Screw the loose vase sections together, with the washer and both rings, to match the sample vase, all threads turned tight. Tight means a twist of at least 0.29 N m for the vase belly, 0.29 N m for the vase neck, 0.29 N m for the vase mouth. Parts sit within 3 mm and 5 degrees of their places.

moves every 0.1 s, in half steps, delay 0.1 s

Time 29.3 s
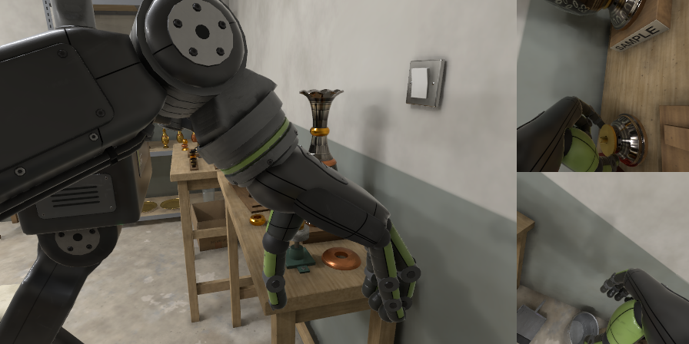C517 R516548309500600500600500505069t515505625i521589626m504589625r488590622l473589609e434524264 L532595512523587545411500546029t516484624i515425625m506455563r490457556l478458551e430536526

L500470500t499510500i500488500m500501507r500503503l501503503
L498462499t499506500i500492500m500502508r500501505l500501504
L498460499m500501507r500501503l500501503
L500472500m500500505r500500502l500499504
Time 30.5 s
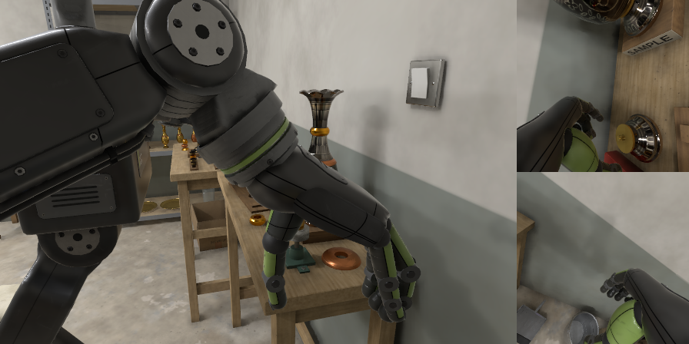C517 R516548309500600500600500505069t515505625i521589626m504589625r488590622l473589609e434524264 L532587512523586545411500546051t515498625i517407626m506456588r490460565l478461559e429533527

Lt501512498i506489498m501447528
Lm501462508
Lm501482500
Lt500501500
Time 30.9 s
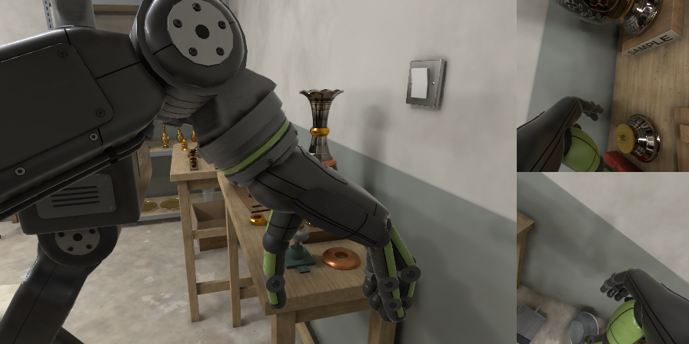C517 R516548309500600500600500505069t515505625i521589626m504589625r488590622l473589609e434524264 L532587512523586545411500546096t515512623i523394624m506399625r490460566l478461559e429533527

L497494503497498501500t500495501i500505501m500507500
L493474515495490502500t500489501i500512501m500513500e494484504
L486450531489482504500t500487501i500513501m500513500e489472506
L480428544486474507500t500488501i500512500m500512500
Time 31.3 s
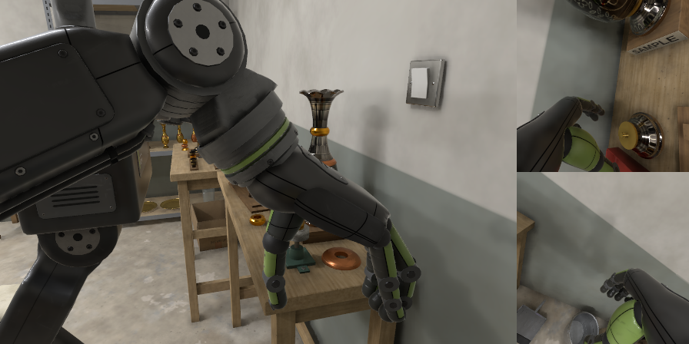C517 R516548309500600500600500505069t515505625i521589626m504589625r488590622l473589609e434524264 L531583514520588543409500541088t515506624i524403626m506405625r490460566l478461559e429532527

L475418550483470508500i500511500m500512500
L468424551482470505500i500511500m500512500
L456440553483472503500t499499498i500511500m500511500
L439458556481474502500t499493499i500505500m500505500
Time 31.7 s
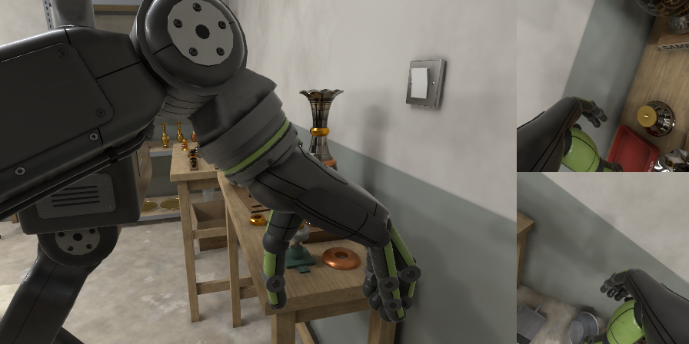C517 R516548309500600500600500505069t515505625i521589626m504589625r488590622l473589609e434524264 L524568524508594535402500521063t516496625i524417626m506419625r490460566l478461559e424526529

L422470561480476504500t500491499i500505500m500503500
L414478562479478502500t500490500i500503500m500501500
L413480561479478502500t500499500m500502500
L412480563476472500500t500496500i500505500m500504500r500500498l501500499
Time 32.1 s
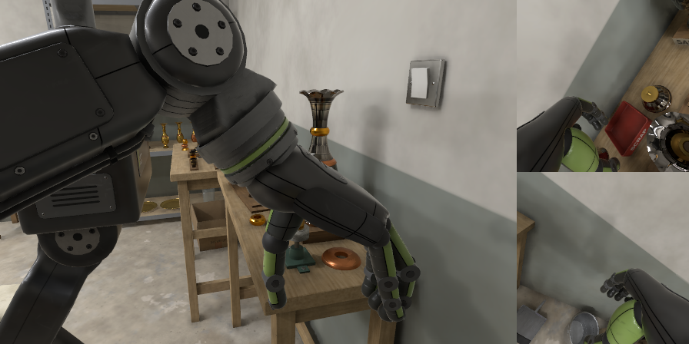C517 R516548309500600500600500505069t515505625i521589626m504589625r488590622l473589609e434524265 L508562536501598521400500504049t515487624i524423626m506423625r490460566l478461559e410519528

L415478560474468499500t500499500i500501500m500501500r499500500l501500500
L428484553477470498500t500493500i500502500m500502500r500500499
L446494541481476498500t500497500i500498500m500498500r500500501l500500501
L469514523487486499500
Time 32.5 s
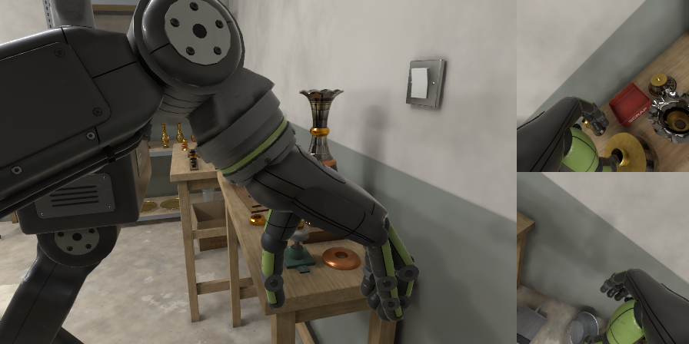C517 R516548309500600500600500505069t515505625i521589626m504589625r488590622l473589609e434524265 L491559548500600504402500482043t515483625i524425626m506426625r490460565l479461559e395511525

L489528510
L499522502e502506501
Le500506500
hold
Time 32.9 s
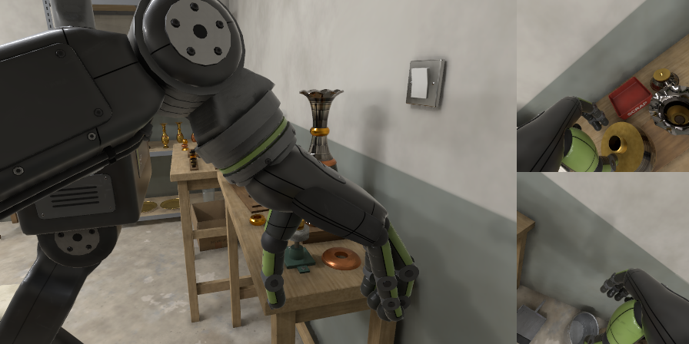C517 R516548309500600500600500505069t515505625i521589626m504589625r488590622l473589609e434525264 L488563550500600499402500478044t515483624i524424626m506424625r490460566l479461560e392510524

hold
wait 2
L503500499
L505500498
hold
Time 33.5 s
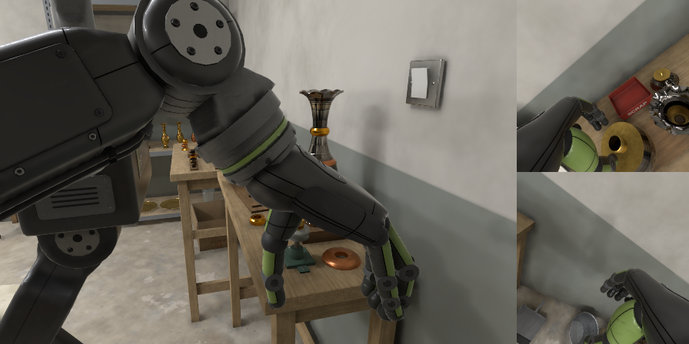C517 R516548309500600500600500505069t515505625i521589626m504589625r488590622l473589609e434525264 L488563550500600500402500478044t515483624i524424626m506424625r490460566l479461560e393511524

hold
hold
L500522500500498500500
L502546501
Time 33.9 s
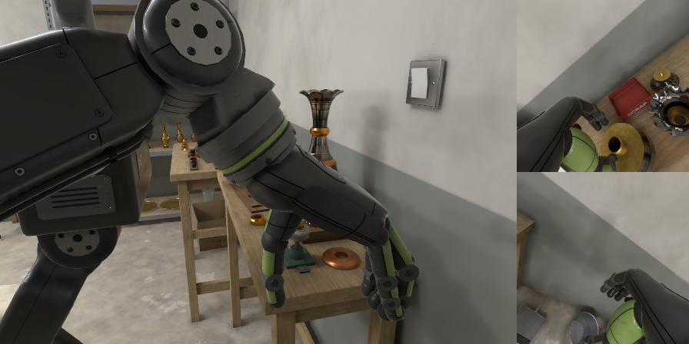C517 R516548309500600500600500505069t515505625i521589626m504589625r488590622l473589609e434525264 L489563550500600500402500478044t515483624i524424626m506424625r490460566l479461560e393511524

L503552499
L503542499
L500522500
hold
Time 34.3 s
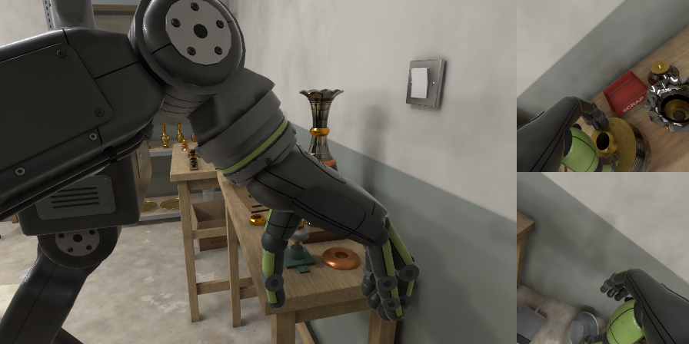C517 R516548309500600500600500505069t515505625i521589626m504589625r488590622l473589609e434525264 L489573550500600499403500478044t515483624i524424626m506424625r490460566l479461560e394511524

hold
hold
Lt500494500i500506500m500506500
Lt500488500i500512500m500512500
Lt500488500i500513500m500512500
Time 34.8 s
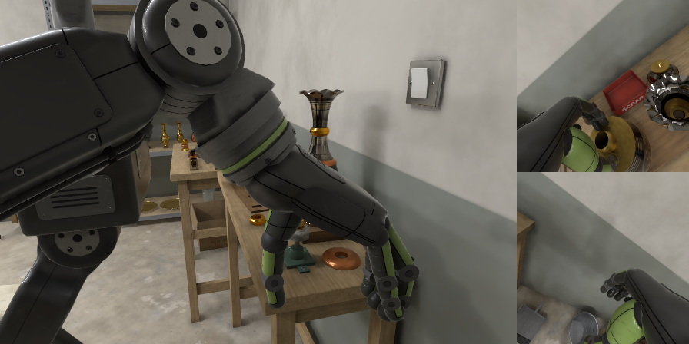C517 R516548309500600500600500505069t515505625i521589626m504589625r488590622l473589609e434525264 L489574550500600500403500478042t515482624i524425626m506425625r490460566l479461560e394511524

Lt500489500i500506500m500510500
Lt500500499i500503500m500501500
Lt501492497i499503498m500503498r500500499l500500499
Lt501484495i499508498m500507497r500500497l500500497
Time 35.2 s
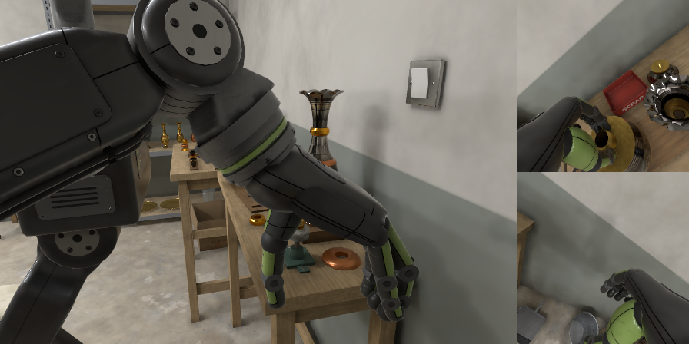C517 R516548309500600500600500505069t515505625i521589626m504589625r488590622l473589609e434525264 L488573550500600500403500478025t515474625i524435626m506434626r490460566l479461560e394511524

Lt502477493i499509497m500510496l501500497
Lt502479494i499509497r500500497
L501500498t501482495r500500497l501499497
Lt501486496i499507498m499508497
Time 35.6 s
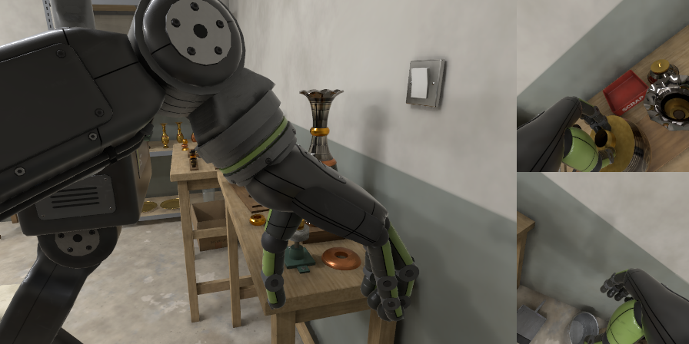C517 R516548309500600500600500505069t515505625i521589626m504589625r488590622l473589609e434525264 L489574550500600500403500478022t515472624i524436625m507435625r490460563l479461557e394511524

Lr500500497
Lr500500497l500500498
L502496501l500500498
L502486501
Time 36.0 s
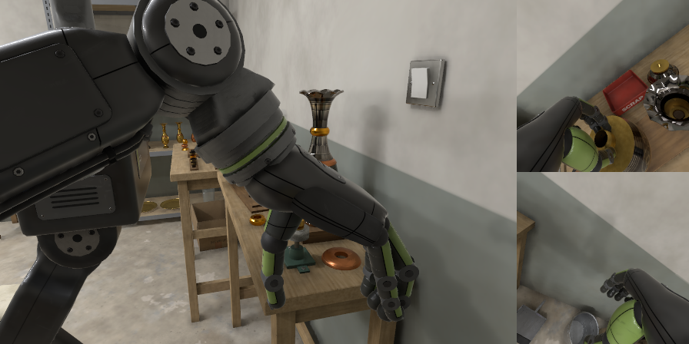C517 R516548309500600500600500505069t515505625i521589626m504589625r488590622l473589609e434525264 L489574550500600500403500478022t515473624i524437625m506435625r490460560l479460554e394511524

L503472499i499506498r500499498l500499498
L503458499t501483496i498507498m500509497
L506448496500496500500t501481495i498508498
L526432487500486500500t501479494i498509498m500511496r499499499l500499499
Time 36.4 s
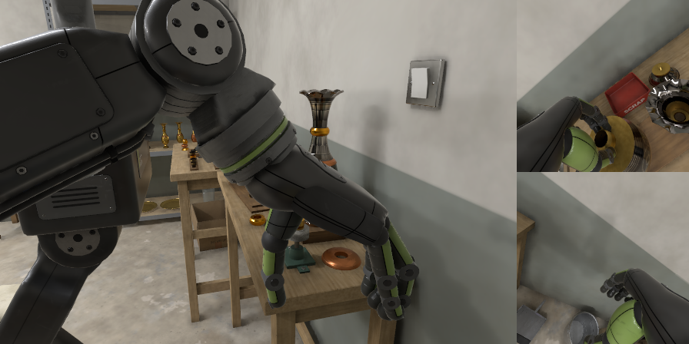C517 R516548309500600500600500505069t515505625i521589626m504589625r488590622l473589609e434525264 L489569550500600500403500478022t515473624i524437625m506435625r490459557l479459552e394511524

L548420476502476501500i499510497
L570422468502470501500r499498499
L582434465500470500500
L594454462500480500500e600540522
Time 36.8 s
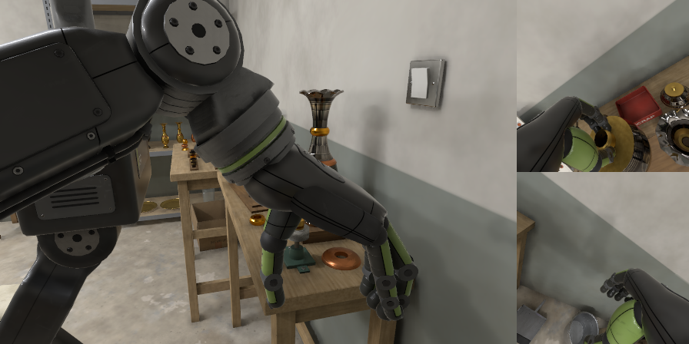C517 R516548309500600500600500505069t515505625i521589626m504589625r488590622l473589609e434525264 L497554546500600500407500463021t515472624i524437625m506434625r490458556l478458551e400514526

L599476457500490500500e608532514
L598494448502488501500
L589506440502482501500
L574516430501470498500
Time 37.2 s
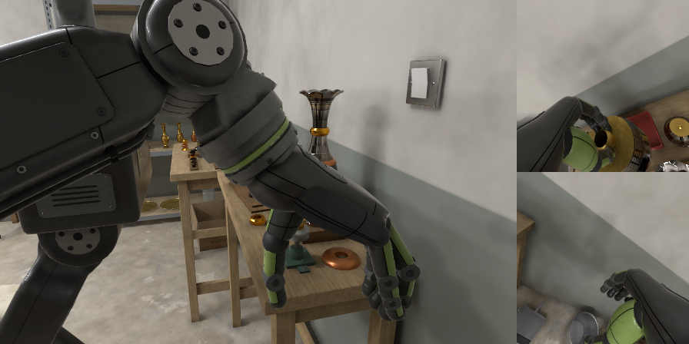C517 R516548309500600500600500505069t515505625i521589626m504589625r488590622l473589609e434524265 L518548537499600500413499451021t515472624i524437625m506434625r490457556l478458551e423521529

L553522432501464498500
L531526451503472499500
L513526475502486501500
L502518492500494500500
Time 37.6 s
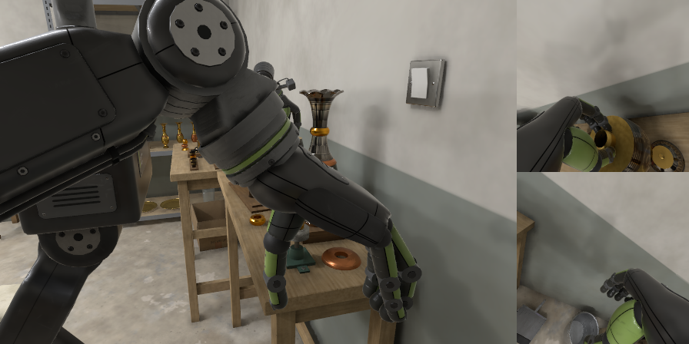C517 R516548309500600500600500505069t515505625i521589626m504589625r488590622l473589609e434524264 L531553524500600501425501434021t515472624i524437625m506434626r490457556l478458551e440526526

hold
hold
hold
hold
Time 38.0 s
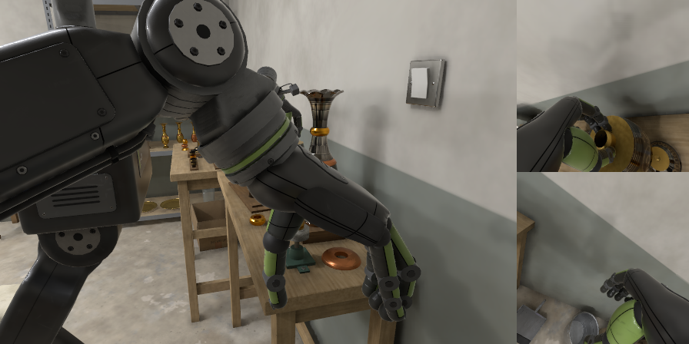C517 R516548309500600500600500505069t515505625i521589626m504589625r488590622l473589609e434524264 L531556523500600501427500431021t515472624i524437625m506434625r490457556l478458551e441527526

hold
L497496501
L496496500
hold
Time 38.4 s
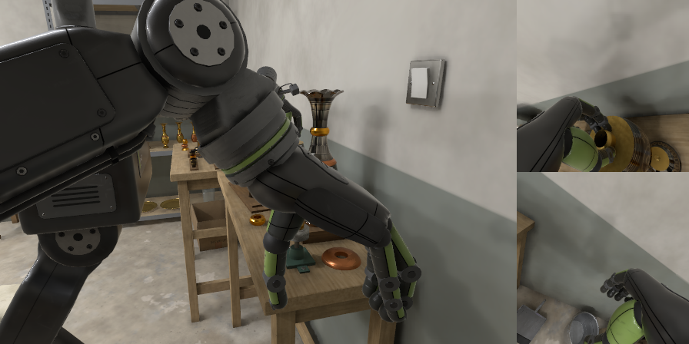C517 R516548309500600500600500505069t515505625i521589626m504589625r488590622l473589609e434524264 L531556523500600501427500432021t515472624i524437625m506434625r490457556l478458551e441527526

L496496498
hold
hold
Lm500512495e499486502
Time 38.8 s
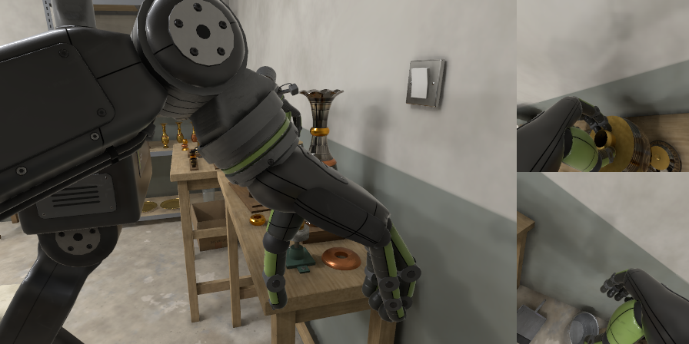C517 R516548309500600500600500505069t515505625i521589626m504589625r488590622l473589609e434524264 L531556523500600501427500432021t515472624i524437625m506434625r490457556l478458551e440527526

Le494478504
Le491470505
Le491466505
Le496464505
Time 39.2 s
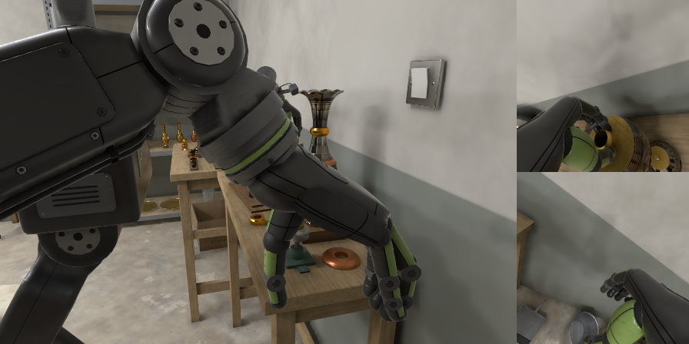C517 R516548309500600500600500505069t515505625i521589626m504589625r488590622l473589609e434524265 L531556523500600501427501432021t515472624i524437625m506434625r490457556l478458551e440523527

Re502502501 Le495468502
Re498500499 Le496470500
Le498468499
Le494470499
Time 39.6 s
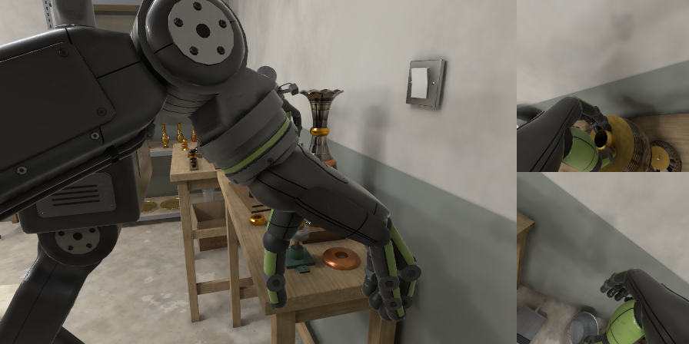C517 R516548309500600500600500505069t515505625i521589626m504589625r488590622l473589609e434524265 L531556523500600501427501432021t515472624i524437625m506434625r490457556l478458551e438516527

Le496468498
Le499468497
Le502466496
Le500466496
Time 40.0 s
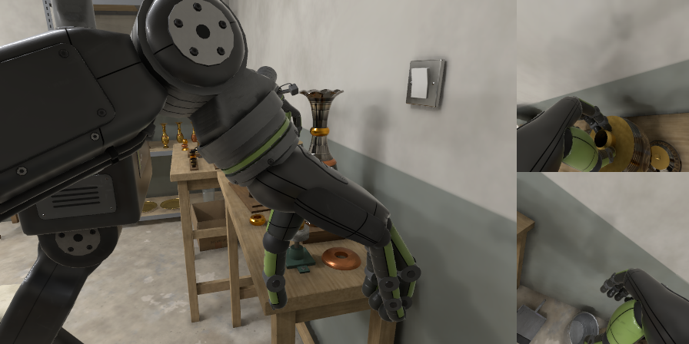C517 R516548309500600500600500505069t515505625i521589626m504589625r488590622l473589609e434524264 L531556523500600501427501432021t515472624i524437625m506434625r490457556l478458551e438509527

Le501466494
Le501468494
hold
hold
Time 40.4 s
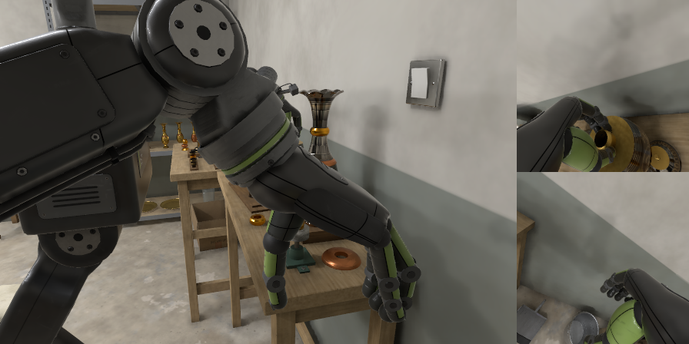C517 R516548309500600500600500505069t515505625i521589626m504589625r488590622l473589609e434524264 L531556523500600501427501432021t515472624i524437625m506434625r490457556l478458551e438502526

hold
L501498478
L504500458
L504500447
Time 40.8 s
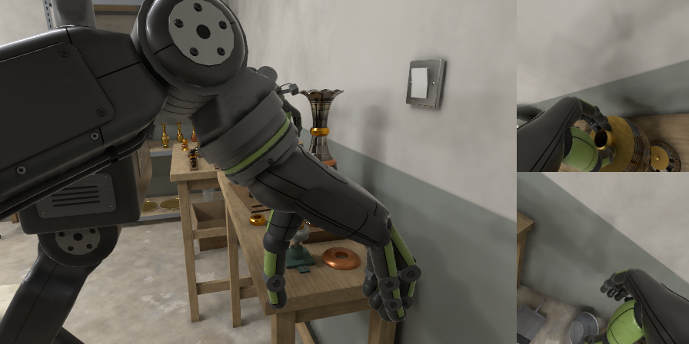C517 R516548309500600500600500505069t515505625i521589626m504589625r488590622l473589609e434524265 L531556521500600501427501432021t515472624i524437625m506434625r490457556l478458551e438502525

L503502451t503480493i497509497m500512494
L502508468e516494494
L500516487e511498496
L498510495e503498499
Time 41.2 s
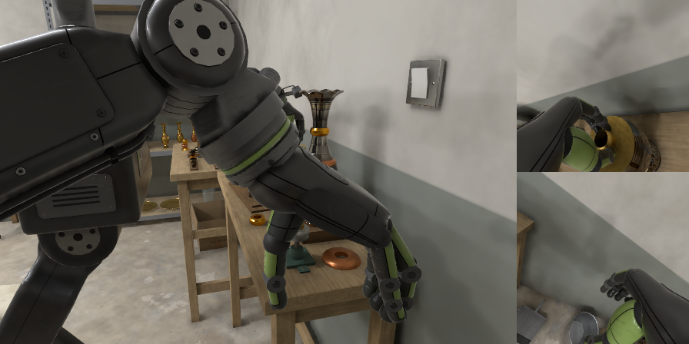C517 R516548309500600500600500505069t515505625i521589626m504589625r488590622l473589609e434524264 L532557512500600501427501432022t516473624i523437625m506435625r490457556l478458551e442500524

hold
hold
Lt500479494i499509497m499511496
hold
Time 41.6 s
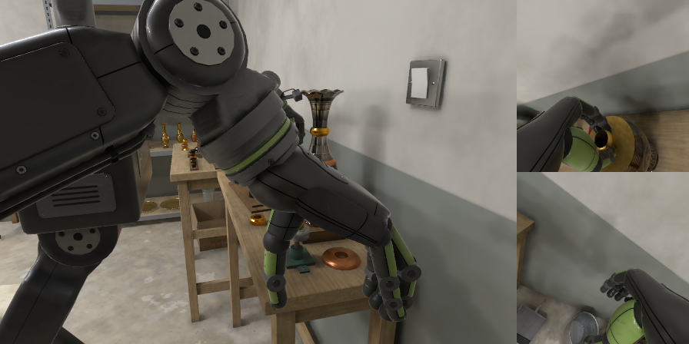C517 R516548309500600500600500505069t515505625i521589626m504589625r488590622l473589609e434524265 L532559511500600501427501432022t517473624i523437625m506435624r490457556l478458551e443500524

L503498499
L506500496
L504502495
L499504497
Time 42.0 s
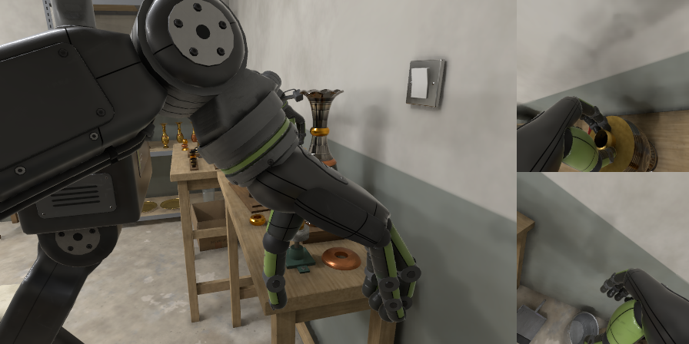C517 R516548309500600500600500505069t515505625i521589626m504589625r488590622l473589609e434524264 L533559511500600501427501432021t516473624i524437625m506435625r490457556l478458551e444500524

L497506501
L497508501
L497496501
hold
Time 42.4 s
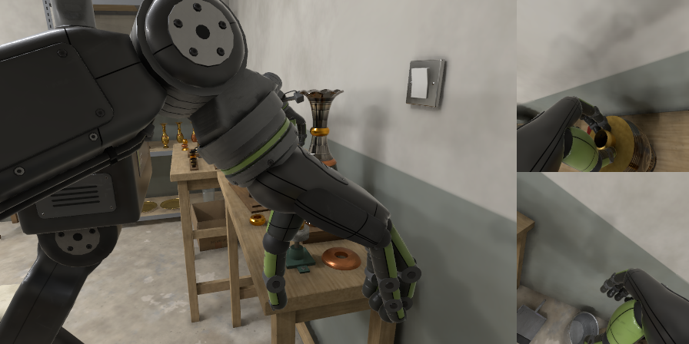C517 R516548309500600500600500505069t515505625i521589626m504589625r488590622l473589609e434524264 L533560510501600501427501432021t516473624i524437625m506435625r490457556l478458551e444501524

hold
hold
hold
hold
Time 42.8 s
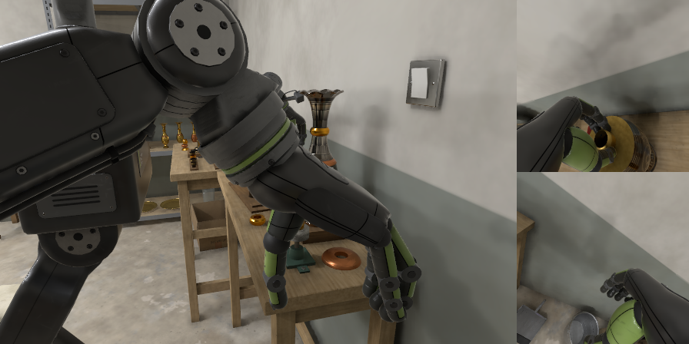C517 R516548309500600500600500505069t515505625i521589626m504589625r488590622l473589609e434524264 L533560511500600501427501432021t516473624i524437625m506435625r490457556l478458551e444501524

L498494499
L498490499
hold
Lt500479494
hold
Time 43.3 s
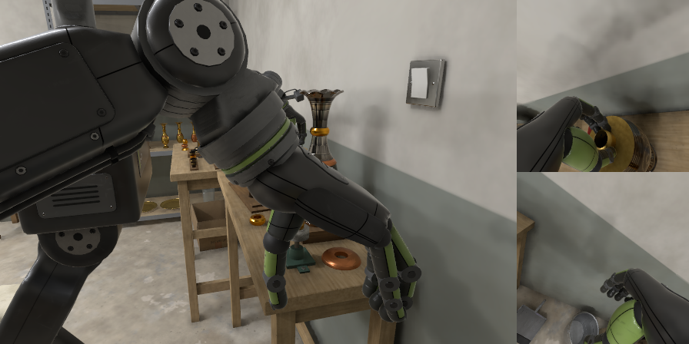C517 R516548309500600500600500505069t515505625i521589626m504589625r488590622l473589609e434524264 L533559511500600501427501432021t516473624i524437625m506435625r490457556l478458551e444500524

hold
L496498500
L494498504
L494500504
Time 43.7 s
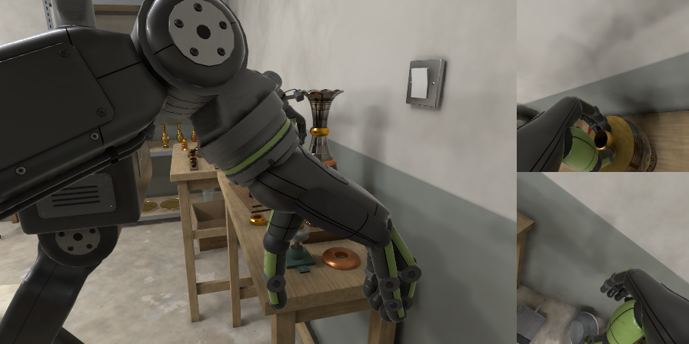C517 R516548309500600500600500505069t515505625i521589626m504589625r488590622l473589609e434524264 L533559511500600501427501432021t515473624i524437625m506435625r490457556l478458551e444500524

L496502500
L496506498
L498506499
L498506499
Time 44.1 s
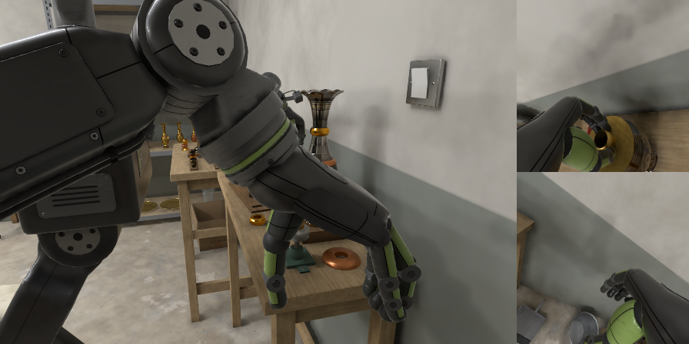C517 R516548309500600500600500505069t515505625i521589626m504589625r488590622l473589609e434524264 L532560511500600501427501432021t515473624i524437625m506435625r490457556l478458551e443501524

L498506499
hold
L498496499
hold
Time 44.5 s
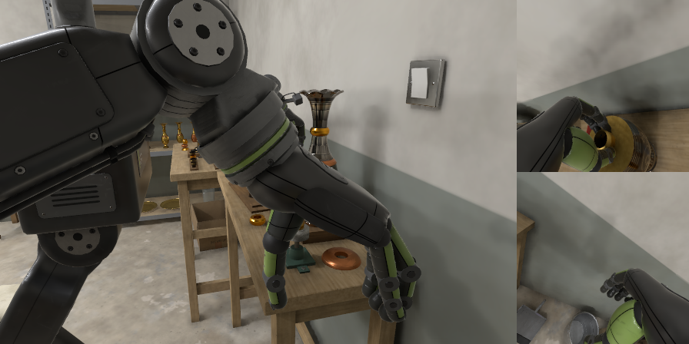C517 R516548309500600500600500505069t515505625i521589626m504589625r488590622l473589609e434524265 L532562511500600501427501432021t515473624i524437625m505435625r490457556l478458551e444502524

hold
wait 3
L498500499
L498506499
L498512499499510502500
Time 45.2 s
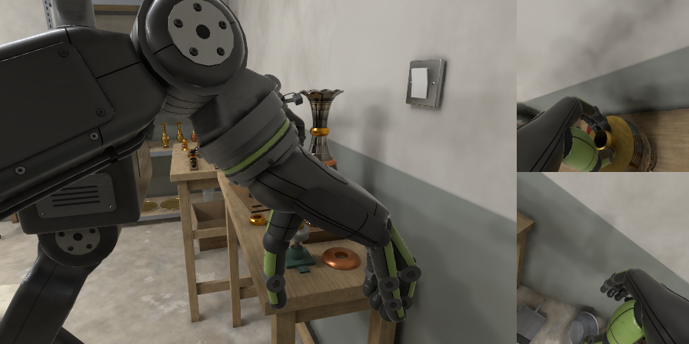C517 R516548309500600500600500505069t515505625i521589626m504589625r488590622l473589609e434524264 L532562511500600501427501432021t515473624i524437625m505435625r490457556l478458551e444502524

L497516501499542502500
L496516500499576502500
L495516502499592502500
L495518502499594502500
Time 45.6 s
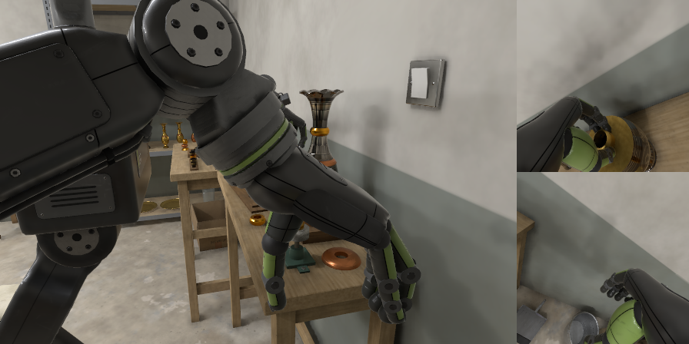C517 R516548309500600500600500505069t515505625i521589626m504589625r488590622l473589609e434524265 L532562511500600501407500464021t515472624i523437625m505435625r490457556l478458551e438504526

L497518503499594502500
L497518503499594502500
L498518504498596499500
L498518504498596499500
